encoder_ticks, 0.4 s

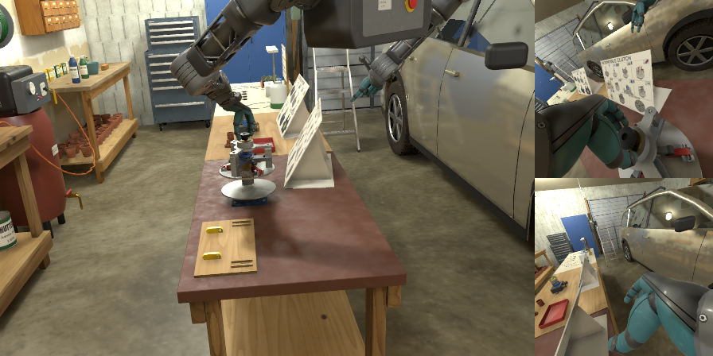R joints 91 93 -146 122 164 59 2, 393 -492 316, 66 15 -73, 23 -97 1, 44, tips 15 6 125, 15 87 126, 7 44 74, -10 41 66. L joints 50 17 -74 68 76 -46 -38, 540 -32 247, 0 0 -100, -24 97 0, 45, tips 16 -17 124, 24 -77 125, 6 -77 125, -10 -40 65. Torso joints 658. Base. Camera -783 1052 704, 70 -63 -34, -68 -73 -6
3083,3103,384,3435,3914,2723,2068,44,15,6,125,15,87,126,7,44,74,-10,41,66,2616,2245,1201,2825,2911,1526,1621,45,16,-17,124,24,-77,125,6,-77,125,-10,-40,65,658,0,0,2048

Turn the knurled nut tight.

3083,3102,384,3435,3914,2724,2069,44,15,6,125,15,87,126,7,44,74,-10,41,65,2625,2257,1203,2852,2904,1513,1643,47,15,-16,124,23,-78,125,6,-78,125,-10,-40,65,658,0,0,2048
